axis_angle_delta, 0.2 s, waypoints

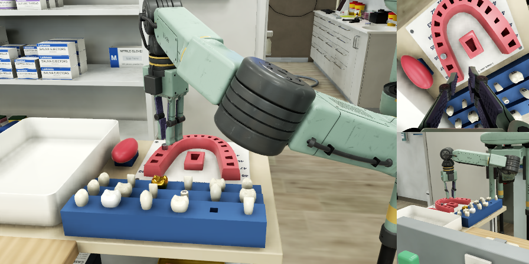R 636 -235 97, 0 0 -100, -67 74 0, 23. Base. Camera 684 502 402, -14 -91 -38, -99 16 -1

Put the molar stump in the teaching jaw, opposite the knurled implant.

position: -0.1 1.3 0.1; rotation: 0.03 -0.01 1.00 8.7
base: 0.0 0.0 0.0
